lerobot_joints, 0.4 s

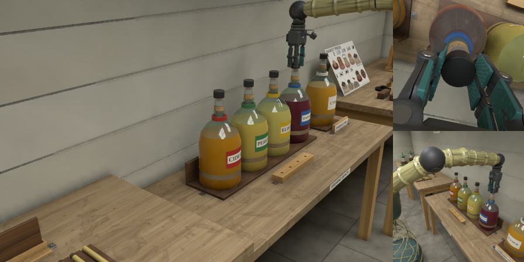R joints 131 37 35 66 -50 -81 5, 888 -466 389, 0 1 -100, -8 100 1, 38. Torso joints 563. Base. Camera -132 1107 770, 69 -63 -36, -68 -73 -3
{"j1.pos": 131.1, "j2.pos": 37.4, "j3.pos": 34.7, "j4.pos": 66.1, "j5.pos": -49.7, "j6.pos": -81.3, "j7.pos": 5.1, "grip.pos": 34, "t1.pos": 562.9, "forward.pos": 0.0, "left.pos": 0.0, "turn_left.pos": 0.0}

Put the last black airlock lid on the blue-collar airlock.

{"j1.pos": 130.9, "j2.pos": 37.4, "j3.pos": 34.6, "j4.pos": 66.3, "j5.pos": -49.7, "j6.pos": -80.9, "j7.pos": 5.2, "grip.pos": 26, "t1.pos": 562.9, "forward.pos": 0.0, "left.pos": 0.0, "turn_left.pos": 0.0}
